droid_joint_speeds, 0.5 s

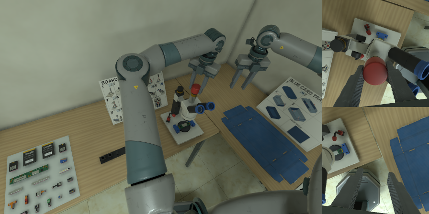R joints 110 36 -94 90 -74 98 -117, 637 -209 387, 0 0 -100, -14 -99 0, 50. L joints 106 13 -91 81 104 -95 27, 639 7 365, 1 1 -100, -66 -75 -1, 44. Torso joints 755. Base. Camera 80 277 909, 63 -11 -77, -9 -99 8

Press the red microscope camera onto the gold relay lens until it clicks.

[0.00, 0.00, 0.00, 0.00, 0.00, 0.00, 0.00, 0.61, 0.00, -0.03, 0.00, -0.04, 0.00, 0.00, -0.01, 0.73, 0.000, 0.000, 0.000, 0.000]
